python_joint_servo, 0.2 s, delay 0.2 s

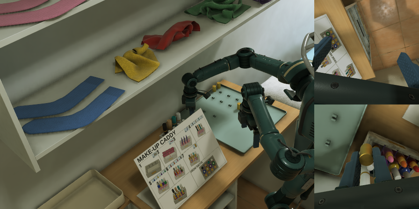R joints 77 68 -84 80 87 -84 30, 478 -466 127, 0 1 -100, 32 95 1, 21. L joints 101 9 -76 100 -76 104 -86, 351 -33 330, 0 0 -100, 0 100 0, 110. Torso joints 403. Base. Camera 799 1001 1362, -8 -79 -61, -98 19 -12
right.servo_j([1.352, 1.182, -1.470, 1.388, 1.516, -1.458, 0.527])
right.gripper.move(0.021)
left.servo_j([1.764, 0.157, -1.318, 1.747, -1.328, 1.811, -1.498])
left.gripper.move(0.110)
torso.move(0.403)
base.move(0.000, 0.000, 0.000)

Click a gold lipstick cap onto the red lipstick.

right.servo_j([1.436, 0.874, -1.514, 1.025, 1.520, -1.488, 0.424])
right.gripper.move(0.000)
left.servo_j([1.766, 0.157, -1.316, 1.745, -1.325, 1.813, -1.499])
torso.move(0.402)
